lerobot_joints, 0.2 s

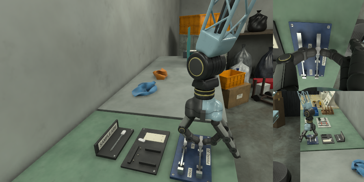R joints 0 36 -14 124 22 23 140, 572 -109 30, 0 0 -100, -99 -14 0, 7, tips 0 -17 159, 30 99 175, 0 13 160, -30 105 172. Torso joints 476. Camera 494 440 440, 47 -81 -36, -88 -48 -8
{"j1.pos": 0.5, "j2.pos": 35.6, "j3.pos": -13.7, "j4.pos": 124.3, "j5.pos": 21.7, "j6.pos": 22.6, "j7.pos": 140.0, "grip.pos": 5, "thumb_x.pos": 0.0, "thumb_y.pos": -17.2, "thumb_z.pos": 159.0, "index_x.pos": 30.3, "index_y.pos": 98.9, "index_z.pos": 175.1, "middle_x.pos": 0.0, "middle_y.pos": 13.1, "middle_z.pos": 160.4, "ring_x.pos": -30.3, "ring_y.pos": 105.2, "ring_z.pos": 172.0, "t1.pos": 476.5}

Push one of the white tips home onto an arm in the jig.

{"j1.pos": -0.2, "j2.pos": 35.5, "j3.pos": -13.7, "j4.pos": 124.6, "j5.pos": 21.9, "j6.pos": 22.5, "j7.pos": 140.5, "grip.pos": 0, "thumb_x.pos": 0.0, "thumb_y.pos": 1.8, "thumb_z.pos": 146.6, "index_x.pos": 30.3, "index_y.pos": 98.8, "index_z.pos": 175.2, "middle_x.pos": 0.0, "middle_y.pos": -14.7, "middle_z.pos": 141.3, "ring_x.pos": -30.3, "ring_y.pos": 105.6, "ring_z.pos": 171.8, "t1.pos": 476.4}
